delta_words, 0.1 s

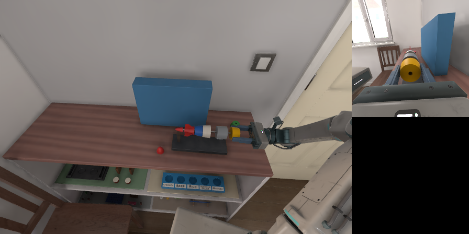R 248 545 432, -100 0 10, 10 0 100, 52. Base. Head 17 46. Camera 1493, 0 72 70, 100 0 0

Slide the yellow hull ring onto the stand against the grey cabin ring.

R left 4 down 1 away 1 close 1 B500500500
